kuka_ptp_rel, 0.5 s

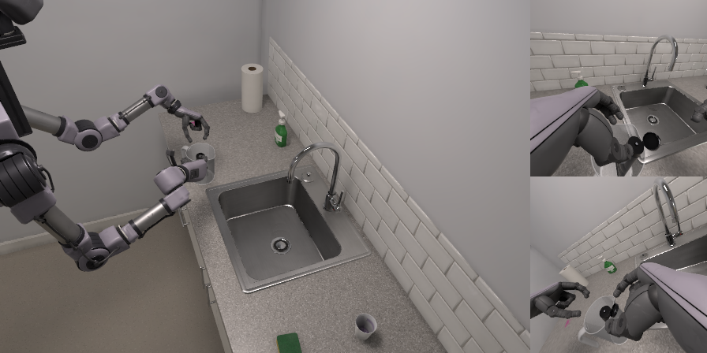R joints 8 0 97 -144 48 -137, 577 -43 235, 32 85 -41, 90 -41 -15, 24, tips 15 20 125, 23 73 126, 5 44 74, -11 40 66, -27 38 59. L joints 41 -4 69 36 -77 1, 667 80 219, -17 -58 -80, -96 28 1, 44, tips 15 -17 124, 23 -76 125, 5 -76 125, -11 -40 63, -27 -38 57. Torso joints 736. Base. Camera 66 -1089 1221, 46 56 -68, 79 -61 3

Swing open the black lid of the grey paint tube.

R: GRIP(24.0)
L: PTP_REL {A1 0.75, A2 0.51, A3 1.87, A4 0.21, A5 -2.19, A6 1.46}
L: GRIP(43.8)
L: SET_ring({ring_x 0.2, ring_y 0.1, ring_z 1.1})
L: SET_little({little_x 0.1, little_y 0.3, little_z 1.1})
